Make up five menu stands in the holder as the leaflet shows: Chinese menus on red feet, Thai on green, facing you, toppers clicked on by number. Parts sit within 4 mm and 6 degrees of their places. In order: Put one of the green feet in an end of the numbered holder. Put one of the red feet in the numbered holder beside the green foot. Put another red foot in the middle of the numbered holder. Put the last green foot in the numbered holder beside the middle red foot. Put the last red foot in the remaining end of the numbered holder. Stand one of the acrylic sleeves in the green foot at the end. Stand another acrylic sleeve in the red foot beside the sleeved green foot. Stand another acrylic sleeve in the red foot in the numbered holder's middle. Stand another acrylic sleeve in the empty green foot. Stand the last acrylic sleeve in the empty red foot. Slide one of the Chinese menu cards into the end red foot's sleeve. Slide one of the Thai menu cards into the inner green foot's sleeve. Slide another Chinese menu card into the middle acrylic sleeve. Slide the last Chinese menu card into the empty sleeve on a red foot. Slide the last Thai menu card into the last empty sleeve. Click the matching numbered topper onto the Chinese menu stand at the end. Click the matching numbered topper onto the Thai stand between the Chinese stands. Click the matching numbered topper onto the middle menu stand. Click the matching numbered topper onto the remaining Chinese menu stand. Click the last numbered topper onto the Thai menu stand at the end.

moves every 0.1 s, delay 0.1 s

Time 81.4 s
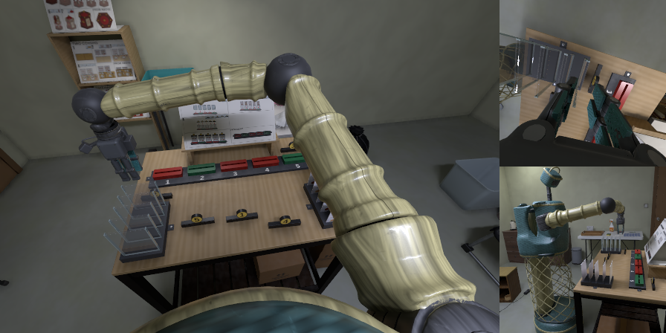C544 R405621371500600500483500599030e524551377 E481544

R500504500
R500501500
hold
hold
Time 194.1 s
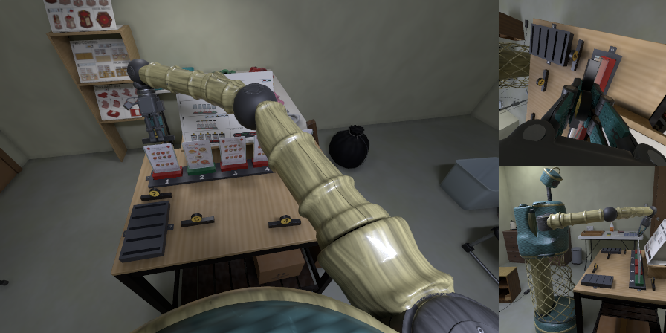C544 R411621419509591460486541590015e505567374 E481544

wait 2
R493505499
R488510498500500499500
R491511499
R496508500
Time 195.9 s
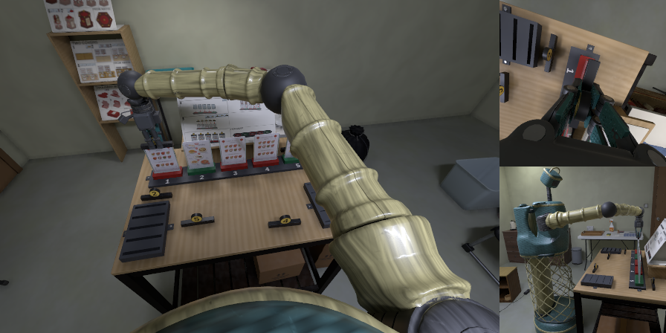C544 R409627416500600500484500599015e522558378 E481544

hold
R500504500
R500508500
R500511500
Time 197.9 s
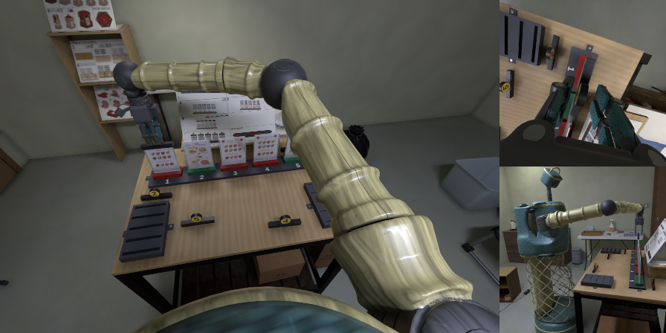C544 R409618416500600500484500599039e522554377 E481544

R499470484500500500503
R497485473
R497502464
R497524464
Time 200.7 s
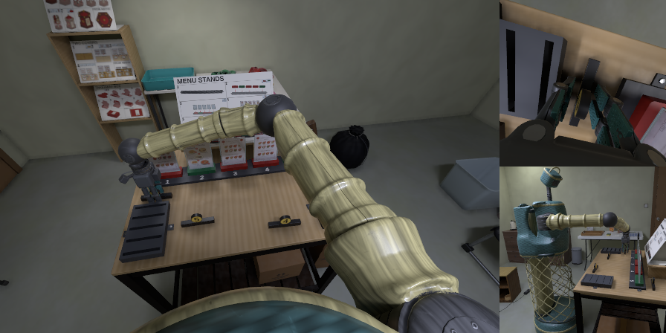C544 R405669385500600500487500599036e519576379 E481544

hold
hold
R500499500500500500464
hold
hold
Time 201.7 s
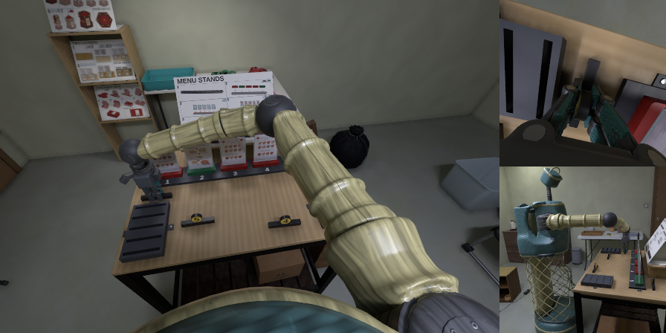C544 R405670385500600500487500599015e519577379 E481544

R500486500
R504477501
R509470502
R519463506498500500500
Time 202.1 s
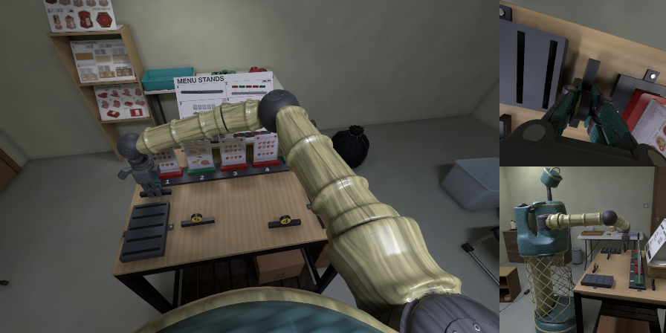C544 R406664385500600500487500599015e521573379 E481544

R529460511496500499500
R536458517493500498500
R538458520491499497500
R537458524488499497500e530494503
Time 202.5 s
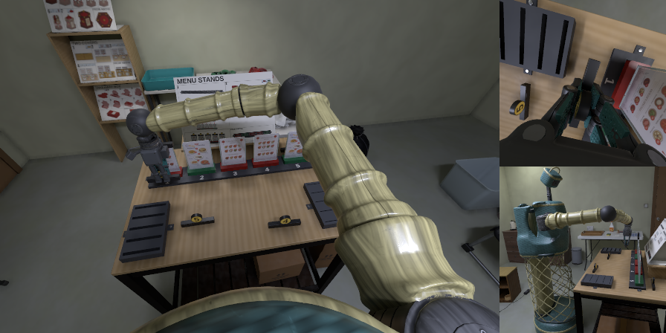C544 R419644391501600493487507599015e533564381 E481544

R536460526485499496500
R535464531485499495500
R532467533486499496500
R527472533487499497500
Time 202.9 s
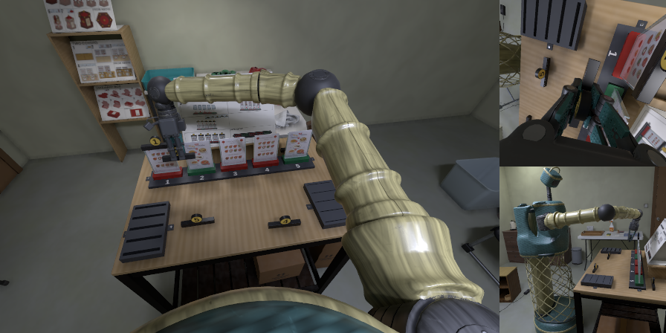C544 R435627403506596473486528595015e545562382 E481544

R522477533490499497500
R518484531494499497500
R514489528497499498500
R511495524
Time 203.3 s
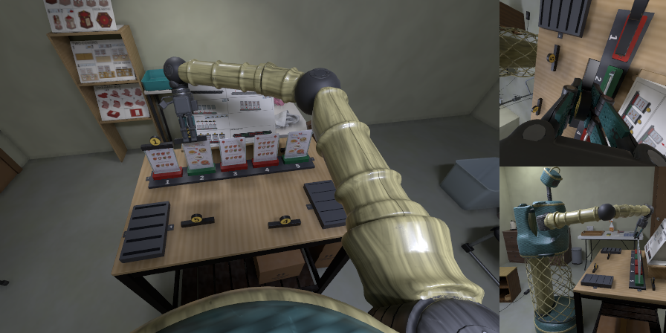C544 R445618417509591461486540590015e545561382 E481544

R508501521
R505508513
R502512506
R500510501
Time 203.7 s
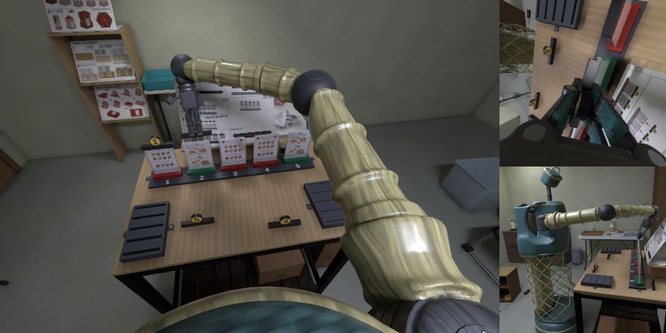C544 R448619424510591460486541590015e543562382 E481544

R500506500
hold
hold
hold
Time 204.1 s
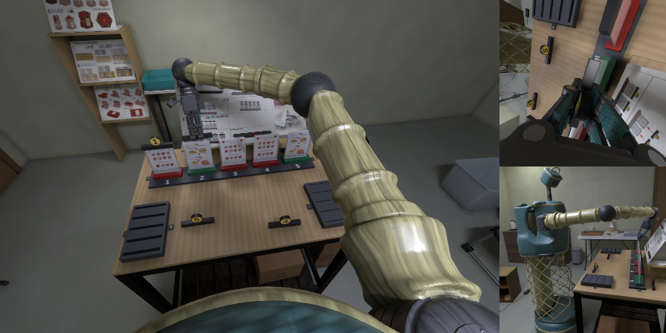C544 R448622425510591460486541590015e542563382 E481544

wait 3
R494504499
R489509499
R491511499
R496508499
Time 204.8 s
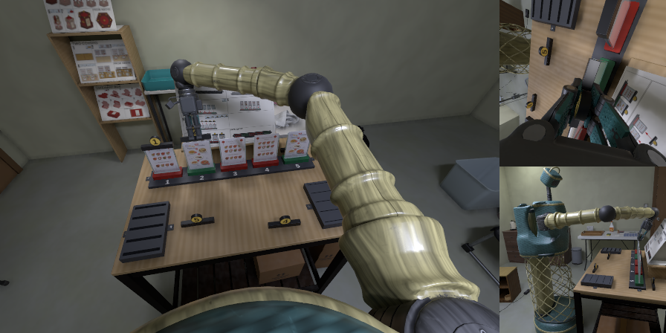C544 R446624425510591460486541590015e540564382 E481544

R501504499
R502501498
R502500498
R501500497502500501500
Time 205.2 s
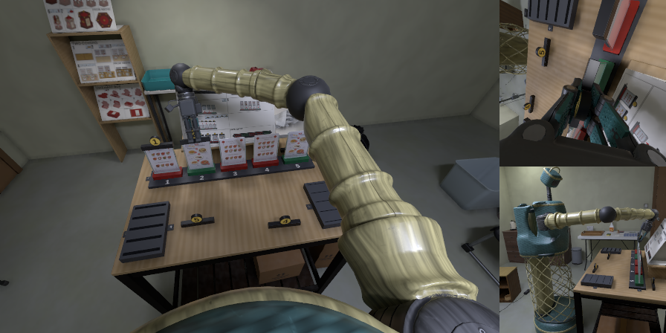C544 R445627424510591460486541590015e540565382 E481544

R501501496511500503500
R501501495521500505500
R501500495526500507500
R500500494524499507500e534487498
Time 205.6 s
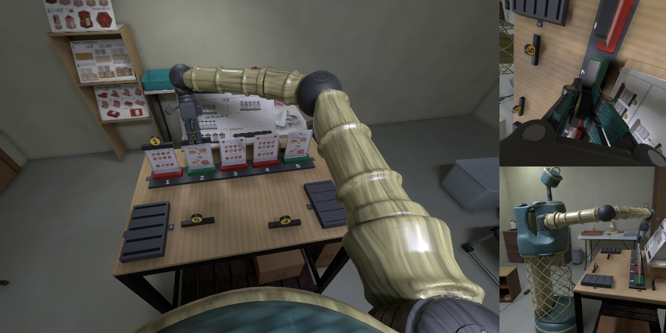C544 R446627423506597477485524596015e549561382 E481544

R499500496514499505500e520495499
R499501499504500502500
hold
hold
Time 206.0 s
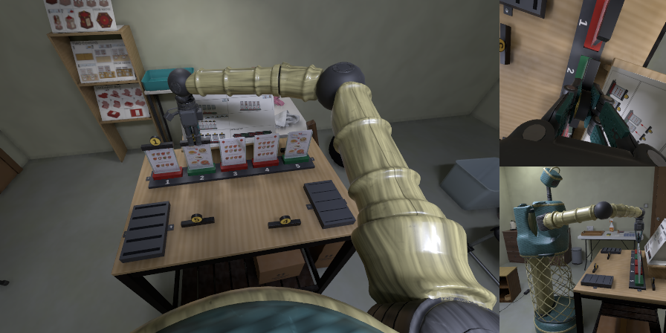C544 R446627422500600500483499599015e558557381 E481544

R500504500
R500509500
R500511500
R500514500
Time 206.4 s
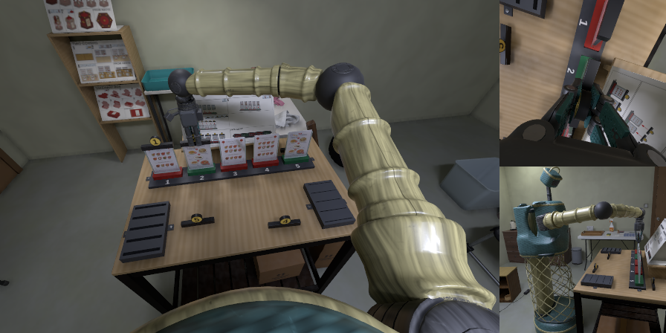C544 R446628422500600500483500599015e558558382 E481544

hold
hold
R500507502
R500502502500500500521
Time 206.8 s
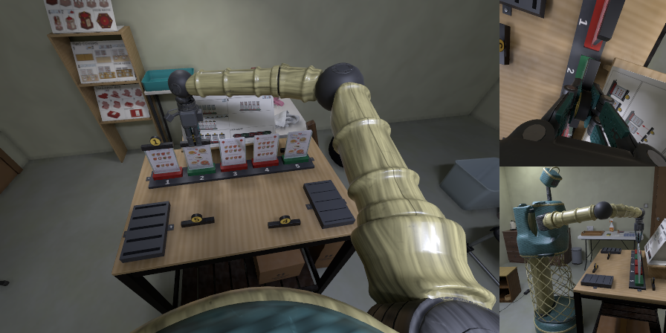C544 R446628422500600501483499599015e558558382 E481544

R500501502
hold
hold
R499497499
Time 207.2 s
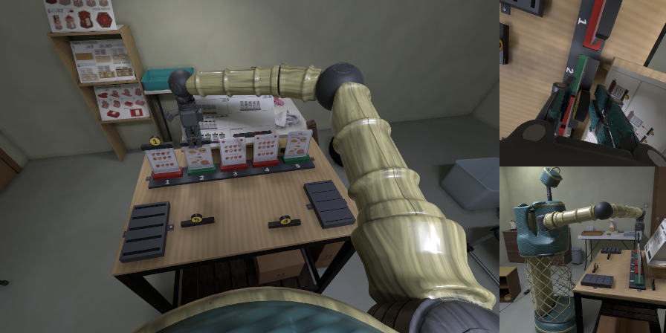C544 R446628422500600500483500599036e558558381 E481544

R499493500
R500485500500500500503
R500472500
R501462500
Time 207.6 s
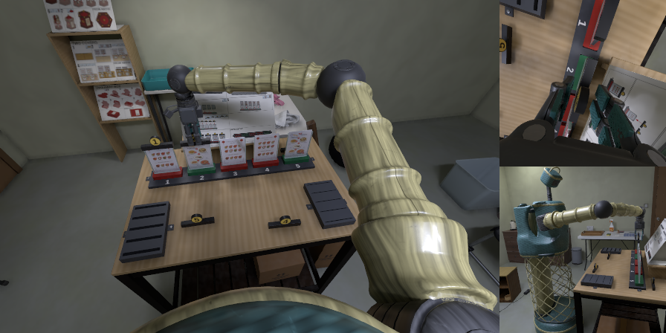C544 R446624422500600500483500599039e558556381 E481544

R507462500
R517469501
R533480504
R546491507
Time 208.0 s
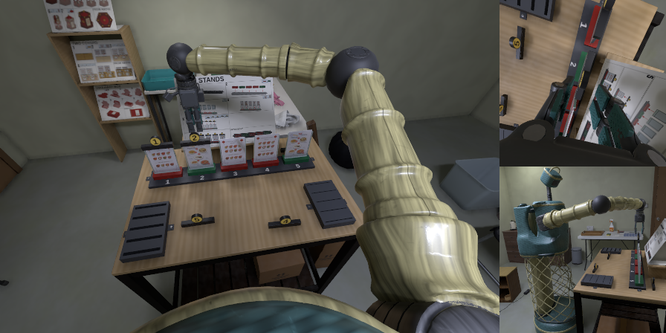C544 R452608423500600501483499599039e562548379 E481544

R555496510e548504493
R559498511499500500503
R561500513
R561499514
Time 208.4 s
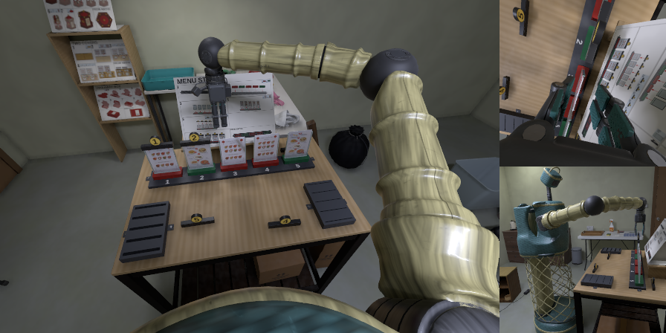C544 R473607426499600501483499599039e582548376 E481544

R560499516
R559499518500500499500e540507486
R559499520e537508486
R558499522500500499503
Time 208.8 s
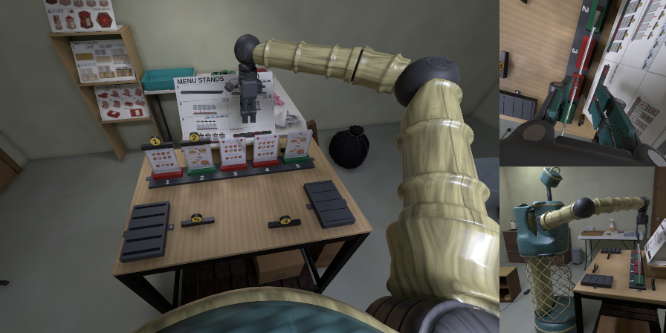C544 R503607435499600500483500599042e602551370 E481544

R557498524
R556498525
R555499527
R554500528e517507491
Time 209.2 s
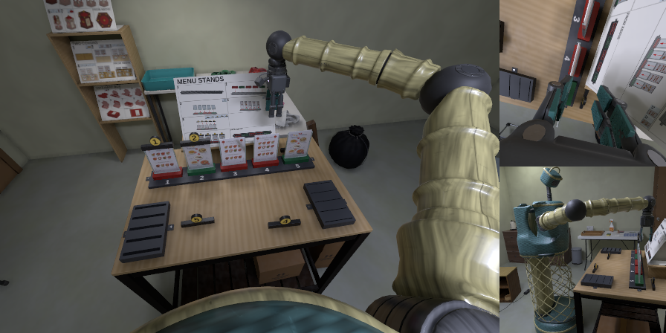C544 R529606446499600500483500599045e615553364 E481544

R552505529e513509494
R548514528e509511497
R538527523
R528541517
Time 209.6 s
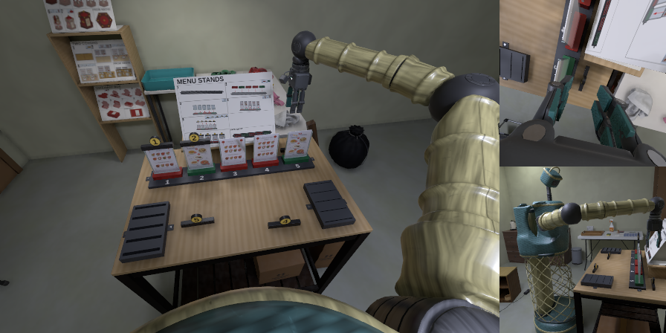C544 R551611458499600500483500599045e621556361 E481544

R515550511
R506554504
R501551501
R498544499
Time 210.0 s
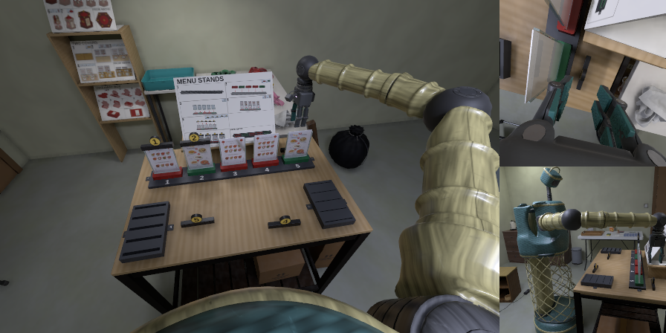C544 R558633462500600500483500599045e622564361 E481544

R498538499
R499531499
R499524499
R499517499
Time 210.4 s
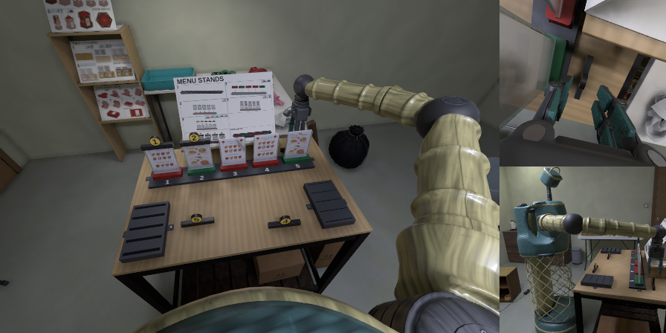C544 R558647462500600500483500599045e621570362 E481544

R499510499
R499505499
hold
hold
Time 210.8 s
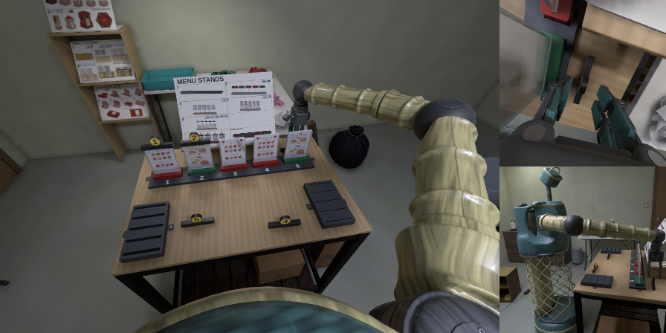C544 R558653462500600500483500599045e621572363 E481544

hold
R499505499500500500497
R498512499500501500491e499508501
R497522499e497513503
R496529499500501500500
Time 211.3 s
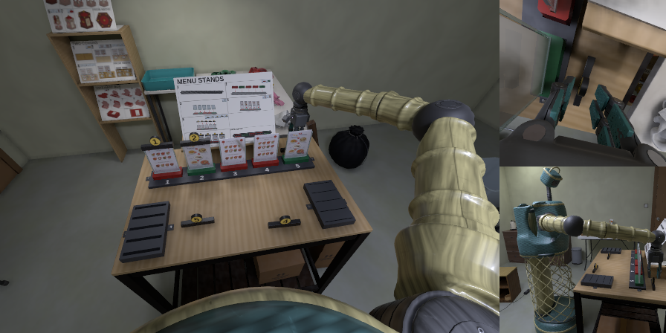C544 R557655462500600500483500599038e620573363 E481544

R497529499
R498524499
R499514499
R499507499
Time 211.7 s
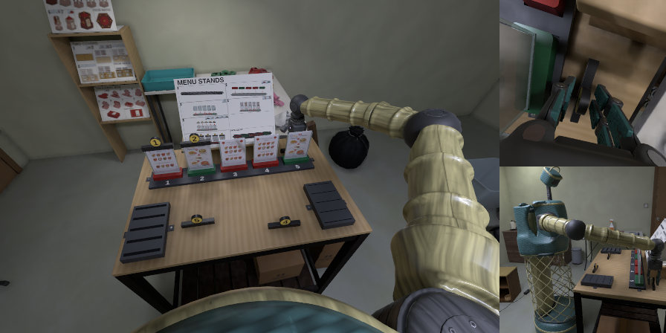C544 R556669462500600500485500599036e618580364 E481544

R500502499
hold
hold
R499499500
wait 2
